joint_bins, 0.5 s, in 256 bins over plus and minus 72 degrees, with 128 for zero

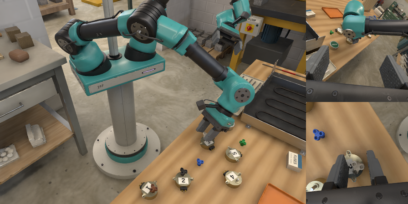R joints -28 73 65 -43 82 -33, 713 29 849, -6 -55 -83, -100 9 1, 36. L joints 26 16 123 93 55 53, 510 293 1043, 73 -66 -20, -56 -73 39, 94. Camera 1074 -411 1444, -66 40 -64, 52 85 0

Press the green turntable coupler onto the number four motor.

127 125 130 126 126 121 98 128 128 128 128 128 128 255
